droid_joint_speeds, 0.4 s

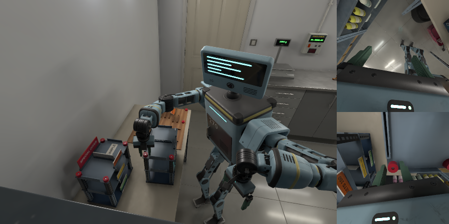R joints 104 1 -80 53 -95 99 159, 568 -13 259, 0 0 -100, -95 31 0, 36. L joints 23 109 4 131 113 -88 40, 286 392 317, 0 0 -100, 0 -100 0, 110. Torso joints 498. Base. Camera 694 671 1032, -30 -76 -58, -93 37 0

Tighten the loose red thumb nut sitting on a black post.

[0.02, 0.00, 0.01, 0.00, 0.01, 0.02, 0.01, 0.62, 0.00, 0.00, 0.00, 0.00, 0.00, 0.00, 0.00, 0.00, 0.001, 0.000, 0.000, 0.000]
